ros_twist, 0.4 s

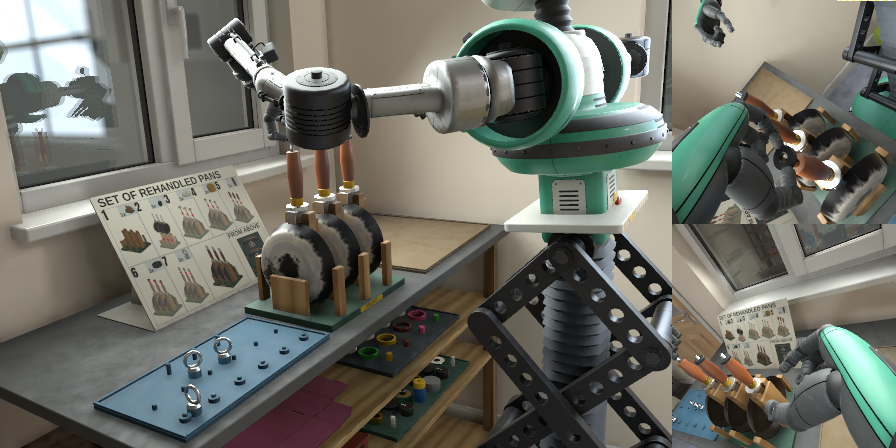R 389 -182 383, 1 88 -47, 100 -2 0, 21, tips 14 22 125, 15 72 126, 6 43 74, -10 40 66, -22 39 59. L 470 202 355, 1 -1 -100, 32 95 -1, 13, tips 18 -27 106, 18 -66 108, 7 -45 63, -10 -43 56, -22 -42 51. Base. Camera -275 1145 490, 55 -80 -25, -83 -56 -6

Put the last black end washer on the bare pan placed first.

right_twist: {linear: {x: 0.000, y: 0.000, z: 0.000}, angular: {x: 0.00, y: 0.00, z: 0.00}}
right_gripper: {position: 0.021}
right_thumb: {thumb_x: 0.000, thumb_y: 0.000, thumb_z: 0.000}
right_index: {index_x: 0.000, index_y: 0.000, index_z: 0.000}
right_middle: {middle_x: 0.000, middle_y: 0.000, middle_z: 0.000}
right_ring: {ring_x: 0.000, ring_y: 0.000, ring_z: 0.000}
right_little: {little_x: 0.000, little_y: 0.000, little_z: 0.000}
left_twist: {linear: {x: 0.003, y: -0.003, z: -0.022}, angular: {x: -0.02, y: 0.00, z: 0.00}}
left_gripper: {position: 0.000}
left_thumb: {thumb_x: 0.000, thumb_y: 0.000, thumb_z: 0.000}
left_index: {index_x: 0.000, index_y: 0.000, index_z: 0.000}
left_middle: {middle_x: 0.000, middle_y: 0.000, middle_z: 0.000}
left_ring: {ring_x: 0.000, ring_y: 0.000, ring_z: 0.000}
left_little: {little_x: 0.000, little_y: 0.000, little_z: 0.000}
cmd_vel: {linear: {x: 0.000, y: 0.000}, angular: {z: 0.000}}
